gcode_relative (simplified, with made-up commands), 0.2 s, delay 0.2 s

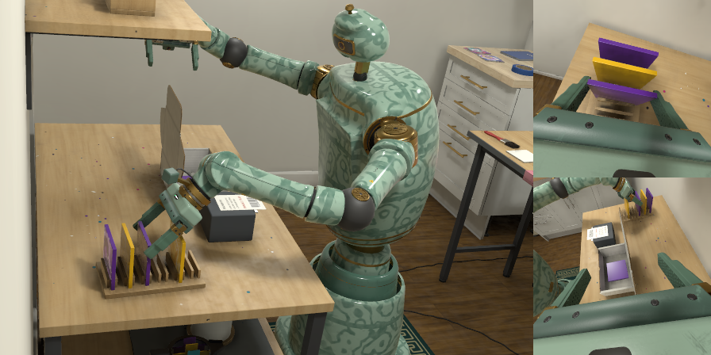R 615 -123 312, 1 82 -58, 100 2 5, 110. L 735 411 97, 71 9 -70, 11 -99 -1, 97. Base. Camera 907 1595 828, -30 -85 -43, -95 27 13

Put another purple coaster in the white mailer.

T2 G91 G1 X-2.2 Y-17.7 Z26.4 A3.8 B1.5 C-4.6 S86.0
